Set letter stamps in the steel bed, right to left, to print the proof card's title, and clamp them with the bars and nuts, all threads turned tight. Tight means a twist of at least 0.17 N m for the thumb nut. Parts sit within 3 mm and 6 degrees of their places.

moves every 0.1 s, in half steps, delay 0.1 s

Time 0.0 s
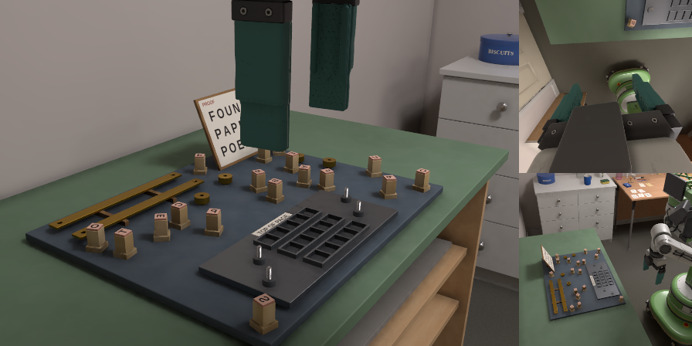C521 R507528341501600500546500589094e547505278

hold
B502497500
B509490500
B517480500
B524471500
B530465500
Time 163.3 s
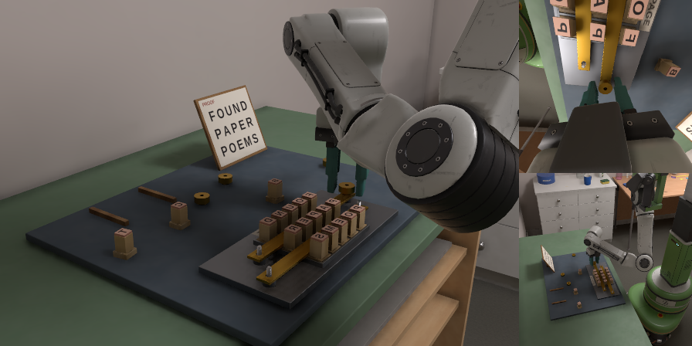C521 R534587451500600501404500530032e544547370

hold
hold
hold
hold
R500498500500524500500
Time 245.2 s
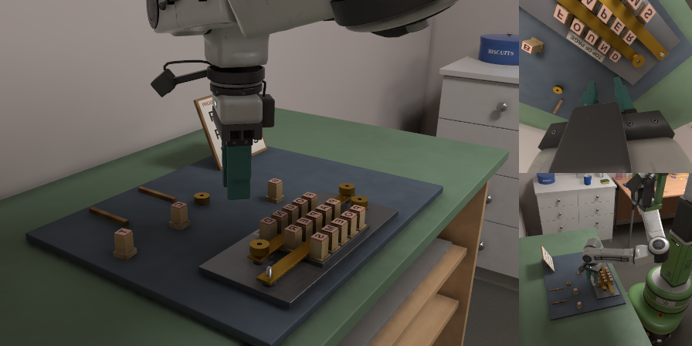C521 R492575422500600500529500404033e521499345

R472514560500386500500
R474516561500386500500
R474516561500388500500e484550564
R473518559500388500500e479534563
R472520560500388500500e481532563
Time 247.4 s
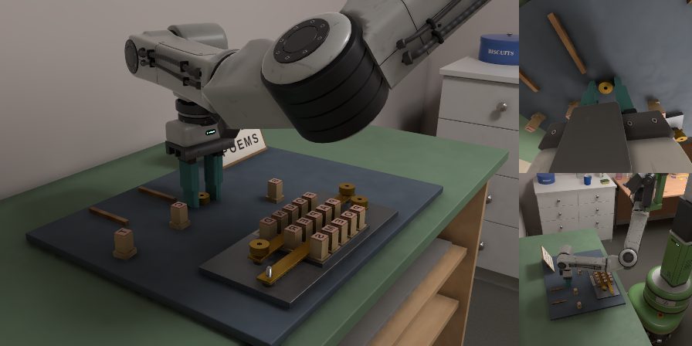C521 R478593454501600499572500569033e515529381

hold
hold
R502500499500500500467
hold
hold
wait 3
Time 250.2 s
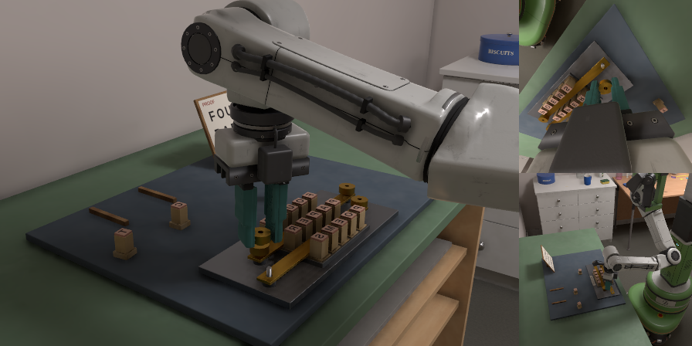C521 R501580396499600501412500453023e563535343

R510522478499468498500e533516510
R503516492500488500500
R501504497
hold
hold
hold
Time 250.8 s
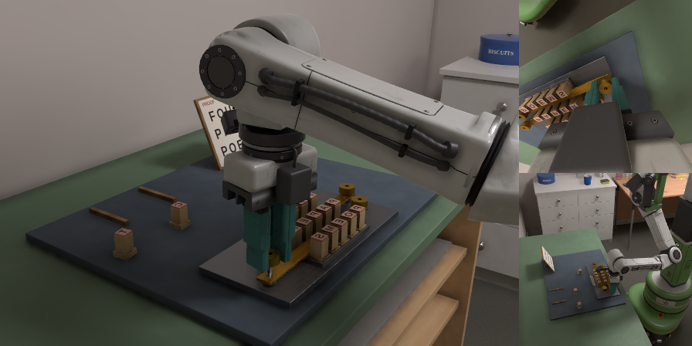C521 R503584392499600501425500434023e571539345

R500502500
R498504501
R498506501
R499508503
R501510502
R500512500
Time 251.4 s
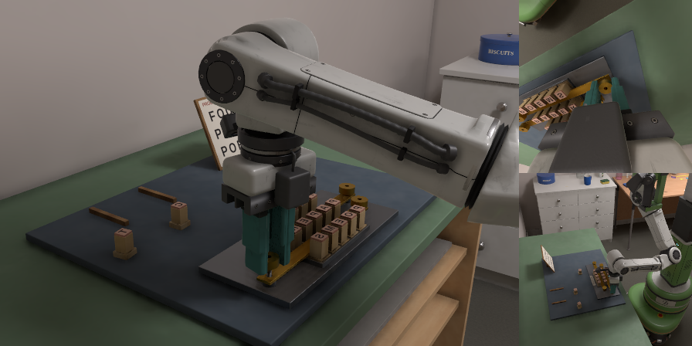C521 R503585392499600501424500435023e571539345

R500516500
R500516500
R500514500
hold
hold
R501508502
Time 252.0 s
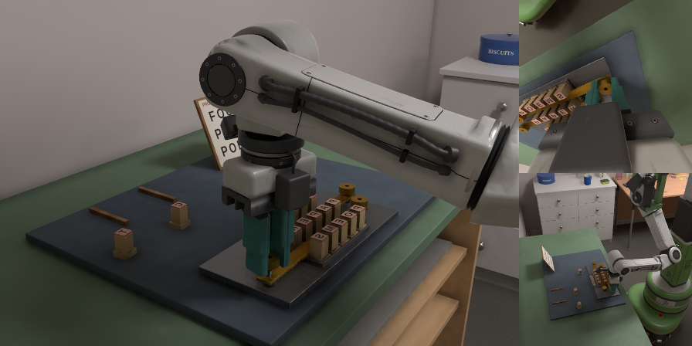C521 R503585392499600501424500435022e572540345

R501502502
R501496502
R500490500
R500490500
hold
hold
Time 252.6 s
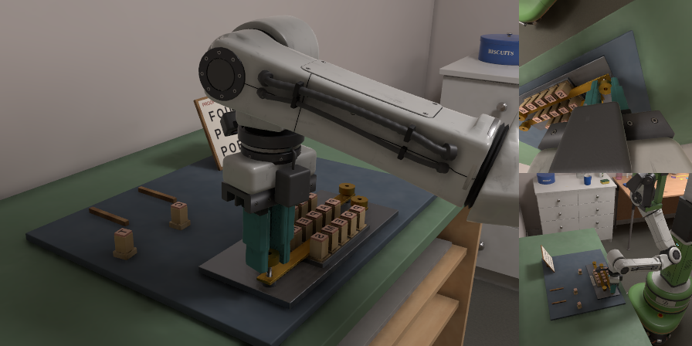C521 R503584392499600501424500435022e571540345

hold
R498500501
R499502503
R499504503
R500508500
R500510500
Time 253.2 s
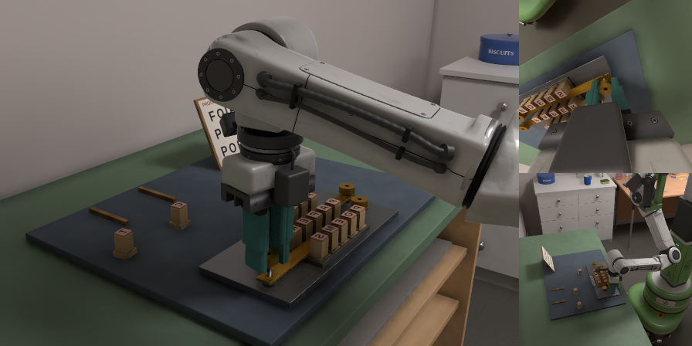C521 R503585392499600501424500435022e571540346

R500510500
R500510500
R500512500
R500514500
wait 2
R500506500
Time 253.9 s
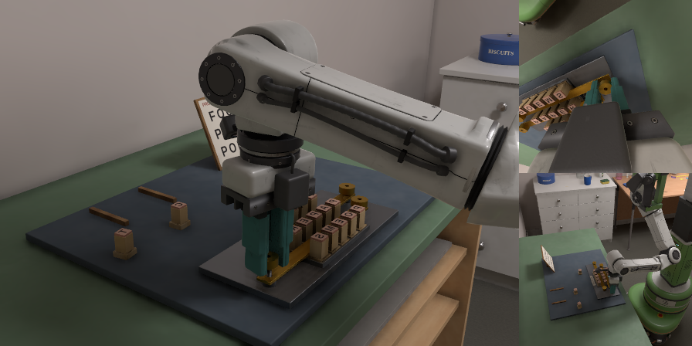C521 R503585392499600501424500435022e571540346

R500500500
R500494500
R500488500e493494494
Re493494494
R500496500
hold
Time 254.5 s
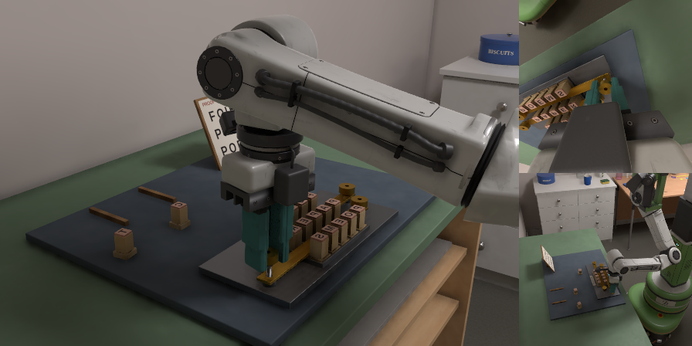C521 R503584392499600501424500435022e570539345

hold
R501500502
R501502502
R501506502
R501508502
R500510500
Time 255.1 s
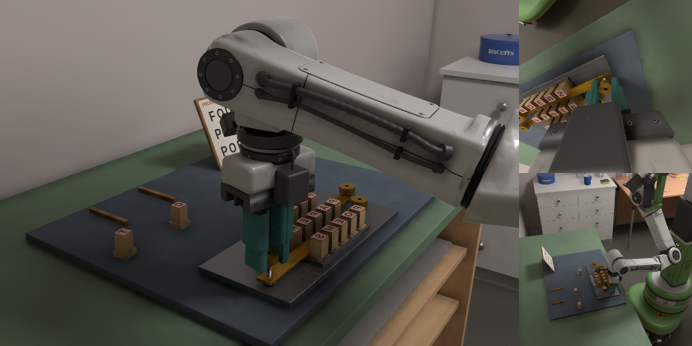C521 R503585393499600501424500435022e571540345

R500510500
R500510500
R500512500
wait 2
R500506500
R500500500
R500494500
R500488500
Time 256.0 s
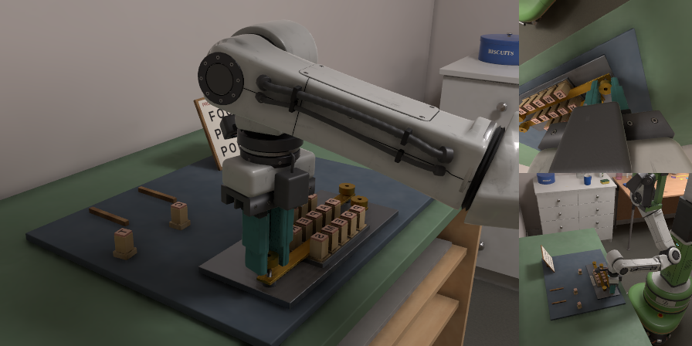C521 R503586393499600501424500435022e571540346

hold
hold
R500498500
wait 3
R499500498
R498502496
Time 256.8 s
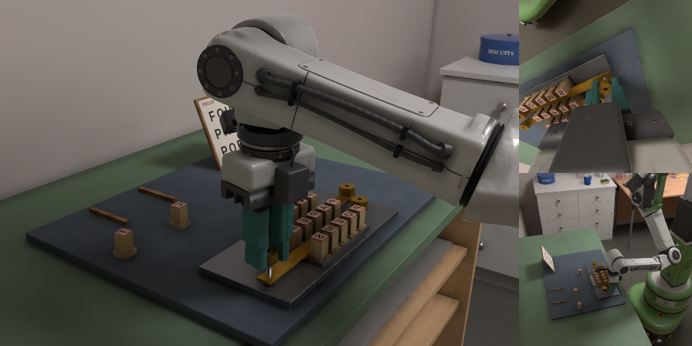C521 R503584393499600501424500435022e570540345

R498506496
R499508498
R500510500
R501510502
R501510502
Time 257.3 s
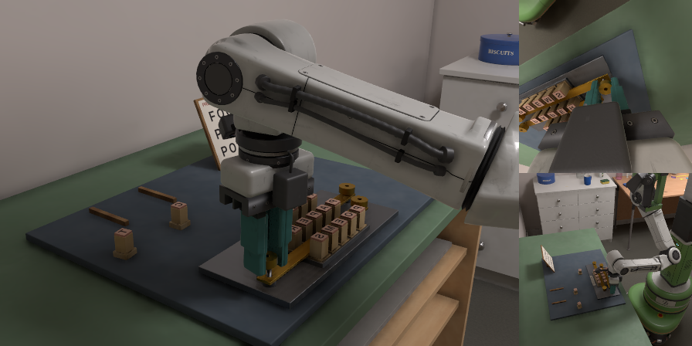C521 R502586392499600501424500435022e571540346

R501512502
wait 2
R501506502
R501500502
R501494502
R501488502e493492494
R500490500
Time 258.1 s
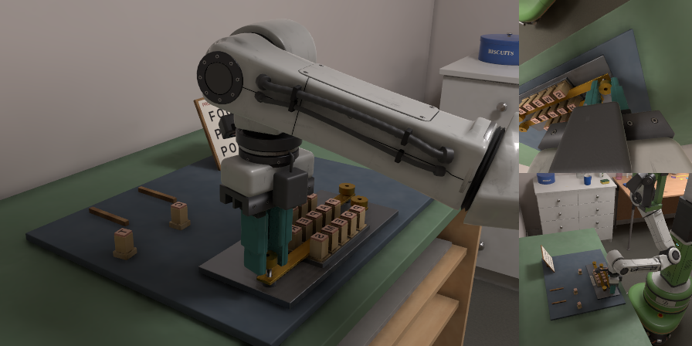C521 R502585392499600501424500435022e571540346

hold
hold
R501500502
R501502502
R501504502
R500508500
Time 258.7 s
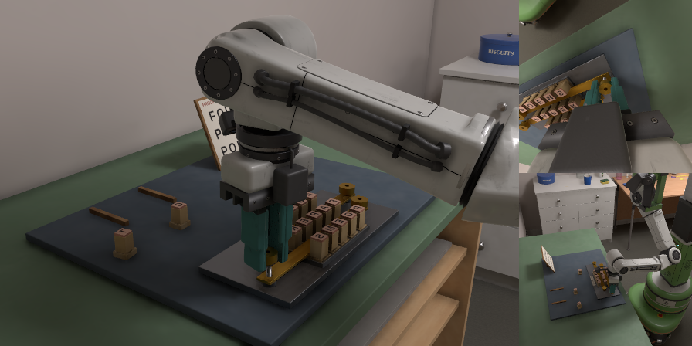C521 R502584393499600501424500435022e570539345

R500510500
R500510500
R500510500
R500512500
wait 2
R500506500
R500500500
R500494500
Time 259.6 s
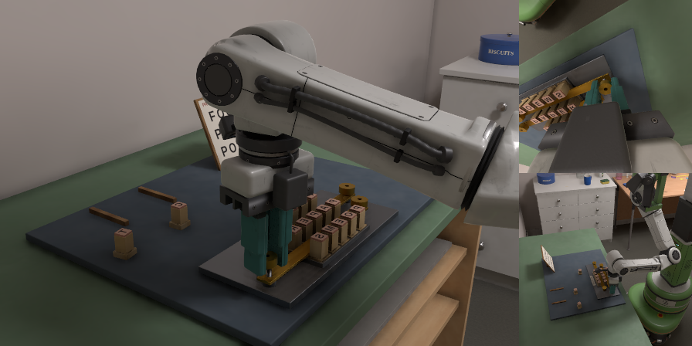C521 R502586393499600501424500435022e571540345

R501488502
R501490502
R500494500
hold
hold
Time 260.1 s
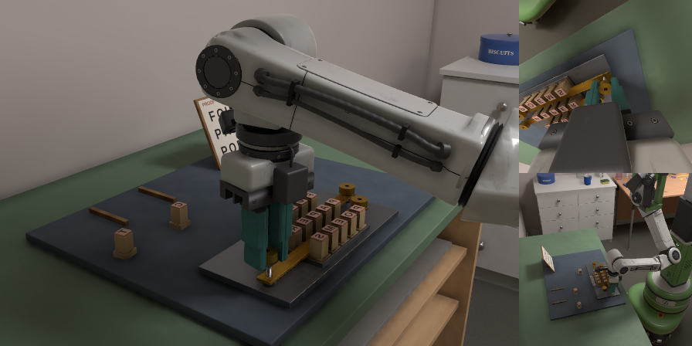C521 R502584393499600501424500435022e570540345

R502502499
R504504498
R504506498
R502508499
R500510500
R500510500
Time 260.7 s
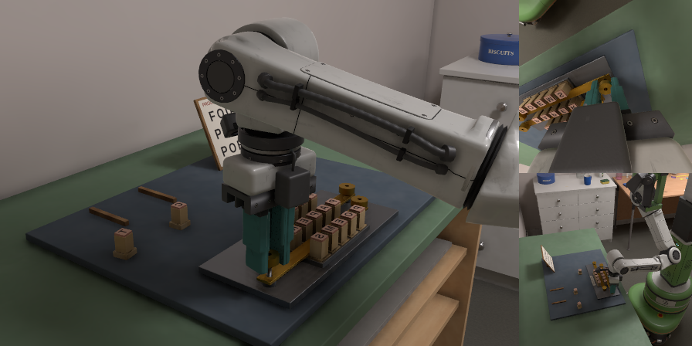C521 R503585392499600501424500435022e571540345

R500508500
R500506500
hold
hold
hold
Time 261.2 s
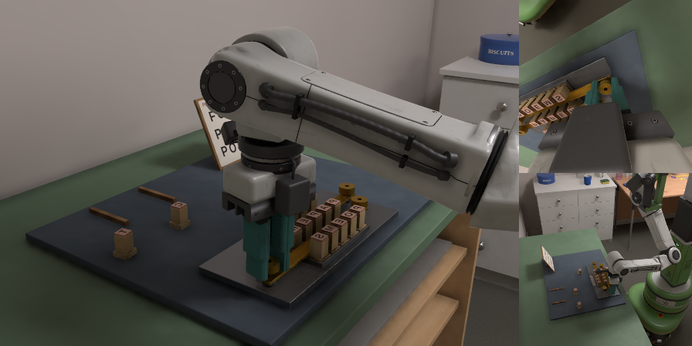C521 R503587392499600501424500435022e572540346

R501500502498542501500e485474476
R501500502498586501500
R503500501500606500500
R504498500500606500500e468440457
R504498500500606500500
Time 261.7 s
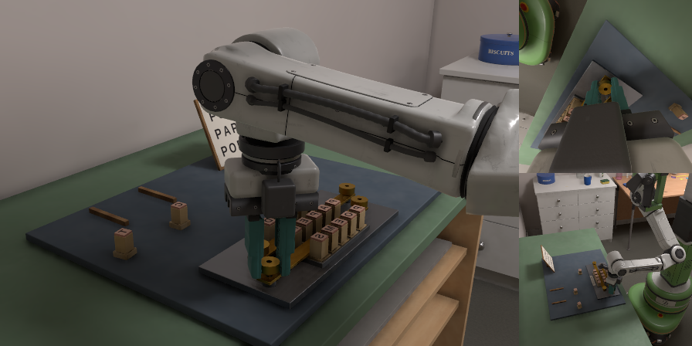C521 R503588392500600501401500488022e567533339

R504496500500606500500
R506496499498606501500
R506496499498606501500e462438473
R506496499497606499500
R507496497497606499500
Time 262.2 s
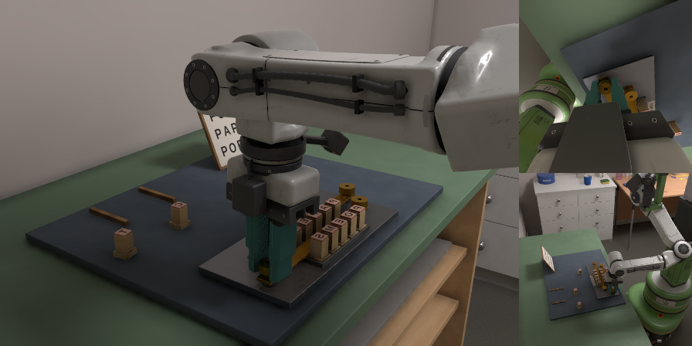C521 R504588392500600501435499576022e559517330

R507496497499606498500
R507496497499606498500e461442491
R507496495497606499500e462442492
R507496495497608499500e463442494
R507496495497608499500
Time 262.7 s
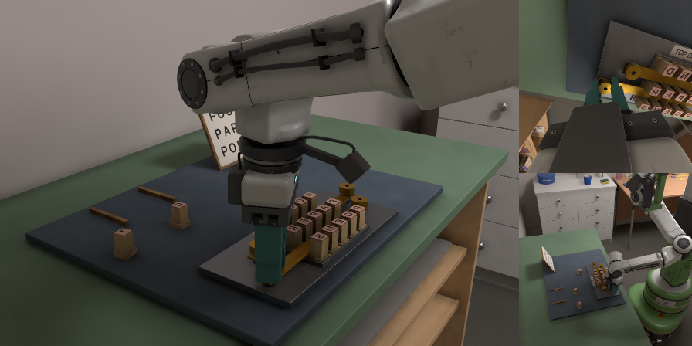C521 R504588392500600501526499597022e549502327

R504496494497606499500
R504496494497606499500
R502496495498606501500
R502496495498606501500e465448509
R502496495496606502500
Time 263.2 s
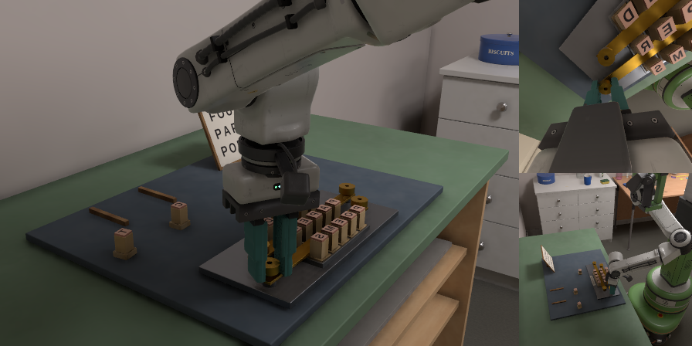C521 R503588392500600501595500532022e540490327

R499496494496606502500e481472506
R500496496496606502500e491488504
R498496496496606502500e500500500
R498496496498608501500e498496501
R498496496498608501500e502500499
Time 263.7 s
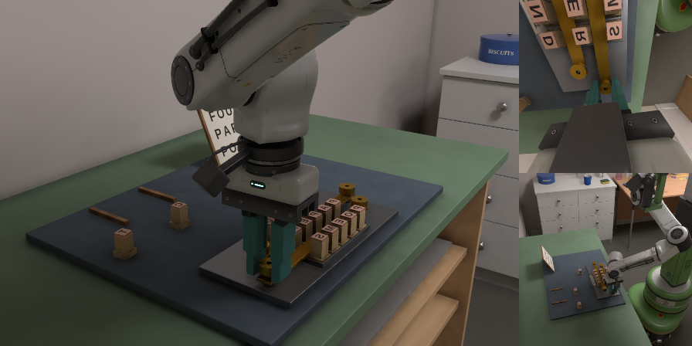C521 R503588392500600500580500440022e535484329

R499496498499606503500e502498499
R499496498499606503500e504500498
R497496499499600503500
R499496498498562501500
R499496498498524501500
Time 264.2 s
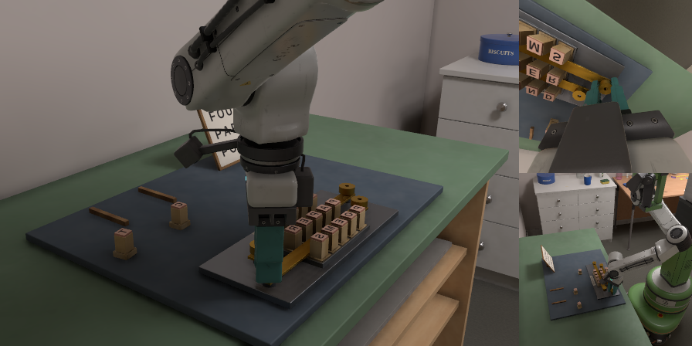C521 R503588392500600500500500400022e534483330

hold
hold
R499496498500498500510
hold
hold
hold
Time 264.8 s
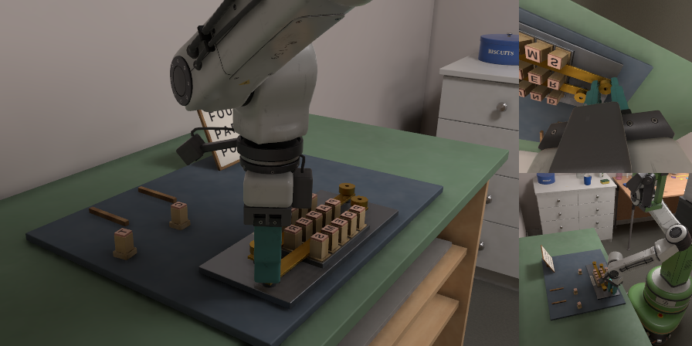C521 R503588392500600500496500400022e533482330

hold
hold
R500500500500494500500
R504500500500456500500
R506500499500416500500
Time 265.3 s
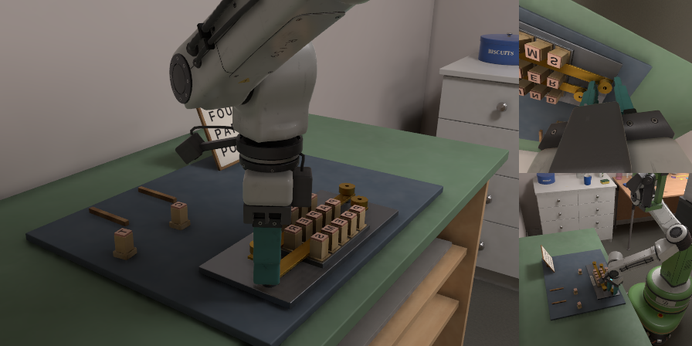C521 R503587392500600500497500400032e534482330

R504500500500398500500
R502498499500394500500
R500498500500394500500
R500500500500394500500
R500500500500392500500
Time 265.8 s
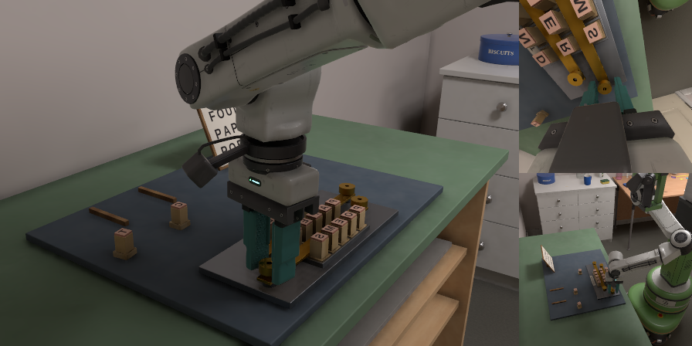C521 R503587392500600500575500434032e542492327

R502500499500392500500
R500500500500394500500
R501500502500394500500
R500498500500394500500
R500498500502394499500
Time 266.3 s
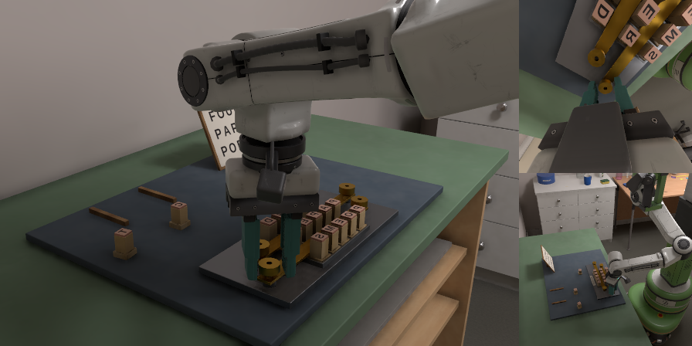C521 R503587392500600499597500526032e551506328

R500500500502392499500
R500500500500392500500
R501500502500394500500
R500500500500394500500
R500500500500394500500
